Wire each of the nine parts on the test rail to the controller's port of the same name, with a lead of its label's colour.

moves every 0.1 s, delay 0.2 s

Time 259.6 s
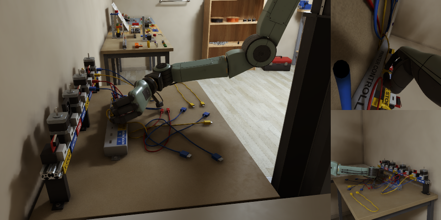C525 R455592439409534476523491403000t520543628i525568632m508554576r486552567e581548477

R500506501
R501507501
R501508501
R501509501
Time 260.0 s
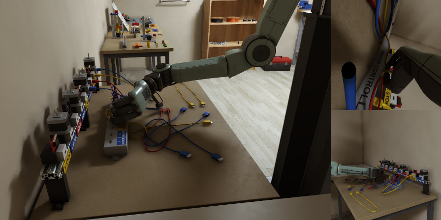C525 R455593439409534476523491403000t519543628i524568631m508554576r486552567e580548478

hold
hold
R501507500500502500500
R501507500498505501500
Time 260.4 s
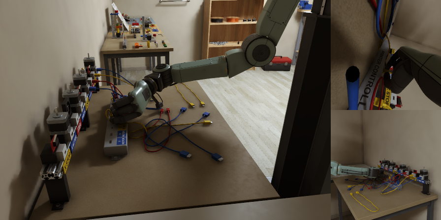C525 R455593439409534476522491403000t518544628i524568631m508554576r486552567e580548478

R501507500497506502500
R502508501497506502500
R502509501497502502500
R502509501496498503500
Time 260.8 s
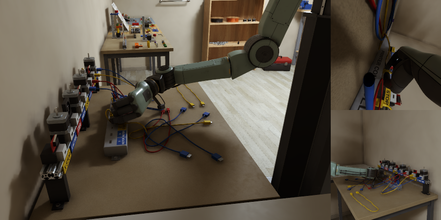C525 R455593440408533481517489402000t519544628i524568631m508554576r486552567e583549477

hold
hold
hold
R501506500500499501500
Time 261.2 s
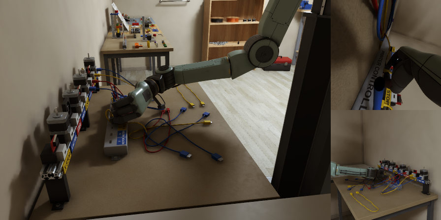C525 R455593440408534480517489402000t519544628i524569631m508554576r486552567e583548477

R500503499502499498500
R500503500502500495500
R500503500501500493500
R501505500500500494500
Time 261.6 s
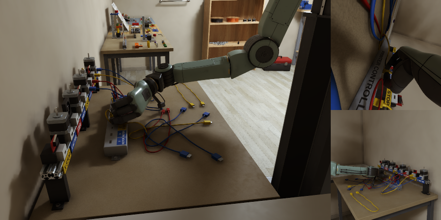C525 R455593439409537481517491402000t519544628i524568631m508554576r486552567e583549477

R501506501500500496500
R502507501
R502508501
R502509501
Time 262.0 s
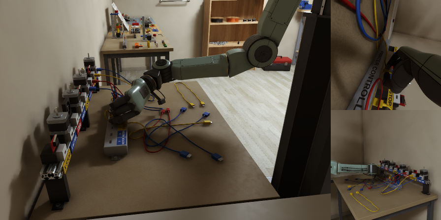C525 R455593439412544482516491402000t519544628i524569631m508554576r486552567e582548477

R502510501
hold
hold
R501504500t507522488
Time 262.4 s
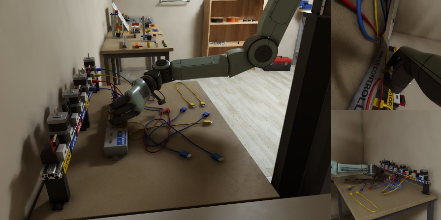C525 R455594439412544482516490402000t518544628i524569632m508554576r486552567e582548477

R501500500t507516492i504483489m500499503r501499503
R500500500t505504498i501496496m500498509r501497508
R500499500t504496501i500504499m500499508r500499508
R501493500502500503500t503495501i499506499m500500507r500498508
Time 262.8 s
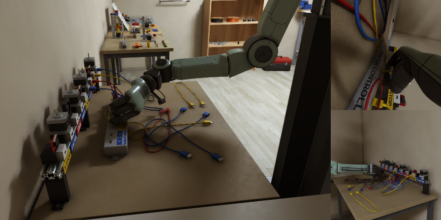C525 R455593439412545482515491402000t519543628i524569631m508553577r486551569e582548477

R501488499505502507500t502495501m500501505r500499505
R502488499505503508500m500500503
R504492499504502506500t500499500m500500503
R503496500503501504500i500499500
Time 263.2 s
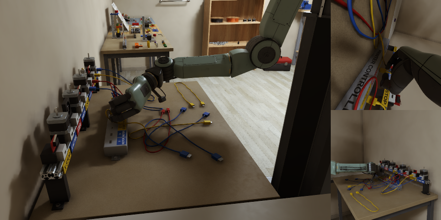C525 R455590439409540485514496401006t523538629i524575630m508553587r487549579e584549476

Rt500501500
hold
hold
R499500499
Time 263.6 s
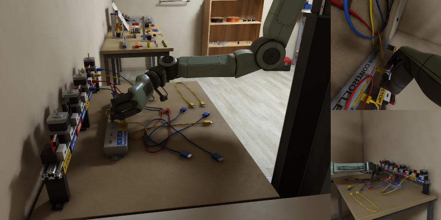C525 R456588440407536488513500401006t523538629i524574630m508553589r487549579e588550476

R498500499i500499500
Rt500504500i501495501
Ri501495500
Rt500504500i501495500
